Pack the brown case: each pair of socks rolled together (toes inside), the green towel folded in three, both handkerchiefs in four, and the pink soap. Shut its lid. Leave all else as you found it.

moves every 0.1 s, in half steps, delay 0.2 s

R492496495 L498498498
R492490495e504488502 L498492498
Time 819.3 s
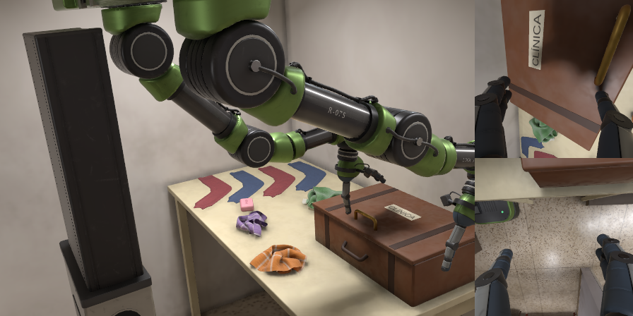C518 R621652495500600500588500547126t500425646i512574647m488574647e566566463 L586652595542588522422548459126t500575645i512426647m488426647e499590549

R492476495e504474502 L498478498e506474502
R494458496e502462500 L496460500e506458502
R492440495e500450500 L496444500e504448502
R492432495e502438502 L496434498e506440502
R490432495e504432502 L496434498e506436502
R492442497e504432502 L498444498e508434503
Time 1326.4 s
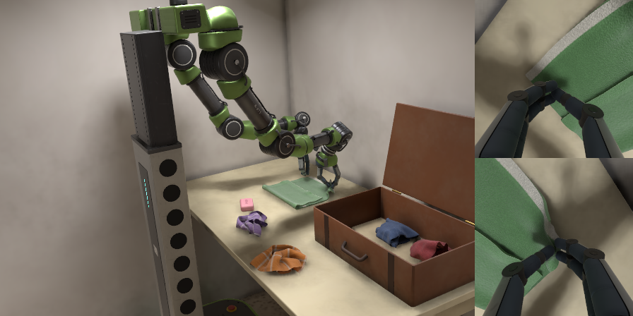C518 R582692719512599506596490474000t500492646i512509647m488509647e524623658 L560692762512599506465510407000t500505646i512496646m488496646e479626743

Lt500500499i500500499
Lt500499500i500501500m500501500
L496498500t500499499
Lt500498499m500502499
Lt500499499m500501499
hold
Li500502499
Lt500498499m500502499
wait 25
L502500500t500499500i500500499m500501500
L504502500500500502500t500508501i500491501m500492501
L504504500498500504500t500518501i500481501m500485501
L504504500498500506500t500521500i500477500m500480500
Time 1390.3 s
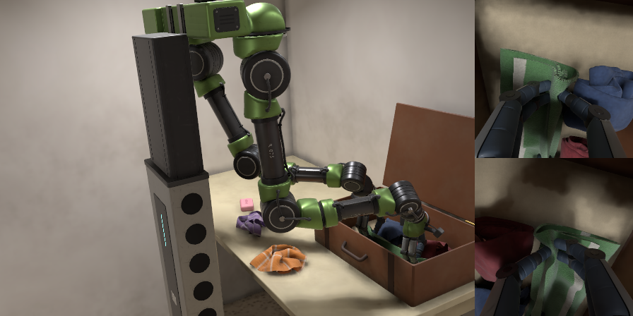C518 R615694562500600499427500432004t500488644i512508646m488510646e515637547 L593694605500600499589501545006t500512645i512489646m488489647e499630632

R483502493 L471504490
R486502495 L479502492
hold
L494500500
hold
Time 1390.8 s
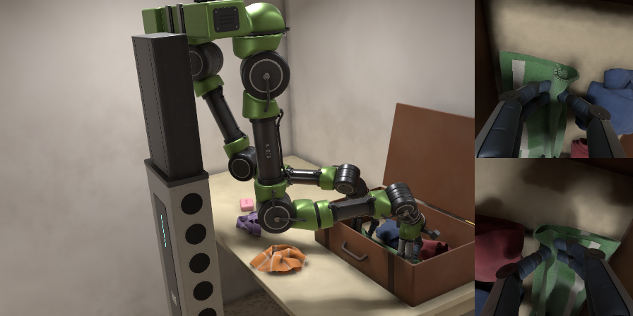C518 R612695561500600500427500432004t500488644i512508646m488510646e513637547 L589695603500600499589500545006t500512645i512489646m488489646e495631632

hold
R500498502t500511495i500491496m500490496 L500500502t500487493i500510496m500510495
R504498502t500499499i500504499m500502499 L502498504t500499498i500498499m500498499
R506498504t500485501i500518500m500516500 L504498504t500514500i500485500m500485500
R508498505t500481501i500522500m500520500 L505498506t500519501i500481501m500481501
R506496504t500482501i500519500m500519500 L508496505t500519501i500482501m500481501
R506496504t500491500i500514500m500510500 L508496505t500514500m500489500
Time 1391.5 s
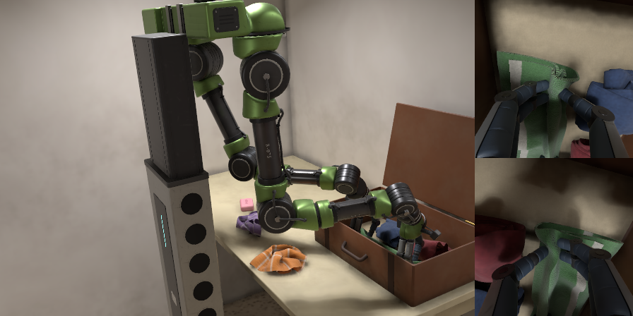C518 R613695561500600499427500432029t500476645i512521646m488522646e513637547 L589695604500600499589501545028t500523645i512478646m488478646e496631632

R506494504t500498500i500509500m500505500 L506496504t500506500i500493500m500493500
R506494504i500503500m500501500 L506496504t500499500i500498500m500498500
R506494504i500498500m500499500 L504494504i500501500m500501500
R504494504 L504492504t500497500
R504492504 L504492504
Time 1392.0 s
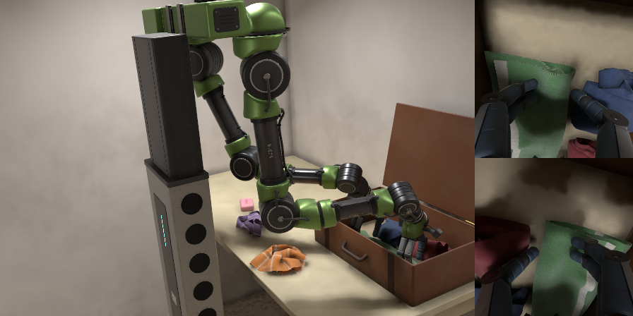C518 R614694562500600499427500432048t500468645i512534646m488532646e515637547 L591694604500600499589501545050t500534646i512467647m488467647e497631632

R504490504 L504490504
R502486502 L502488502
R502482502 L502482502
R498472502 L500474502
R498464500 L498464500
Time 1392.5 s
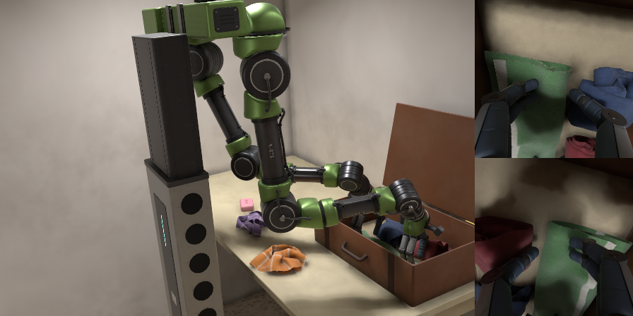C518 R616692563500600500427500432046t500468645i512532646m488531646e516637547 L592692605500600500589501545047t500532646i512469647m488469647e497631632

R494450500 L492452499
R490440497 L488440497
R486426495 L486426495
R483416493 L485416493
R481410492 L483410493
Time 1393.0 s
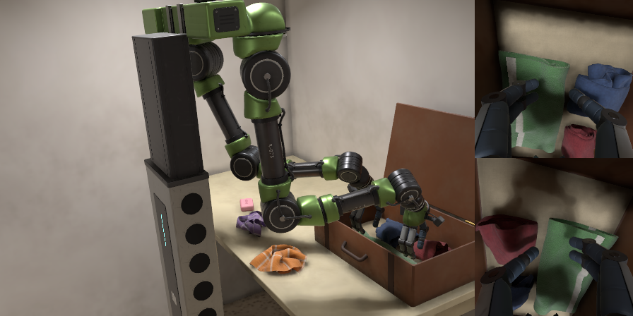C518 R615684562500600500427500432046t500468645i512532646m488531646e516637547 L591684605500600499589500545047t500532646i512469647m488469647e497631632

R483408493 L483408493
R486408495 L486408495
R492412497 L490412497
R496436500 L494436500
R498464502
